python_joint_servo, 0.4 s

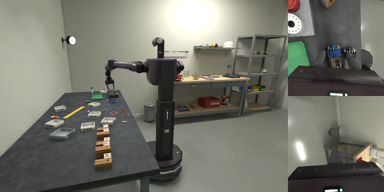R joints 39 -10 39 97 -47 -91 99, 652 -329 1048, 68 10 -73, 73 -3 68, 0. L joints 107 68 -119 70 -71 19 -100, 518 506 944, 13 -15 -98, -23 -97 12, 64. Torso joints 745. Base. Camera -1536 607 1359, 94 -25 -25, -26 -97 0
right.servo_j([0.676, -0.181, 0.673, 1.695, -0.817, -1.589, 1.736])
right.gripper.move(0.000)
left.servo_j([1.864, 1.191, -2.082, 1.217, -1.239, 0.329, -1.739])
left.gripper.move(0.064)
torso.move(0.745)
base.move(0.000, 0.000, 0.000)

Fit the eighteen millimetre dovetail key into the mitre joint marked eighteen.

right.servo_j([0.676, -0.182, 0.674, 1.698, -0.818, -1.590, 1.736])
left.servo_j([1.808, 1.101, -2.088, 1.196, -1.257, 0.216, -1.518])
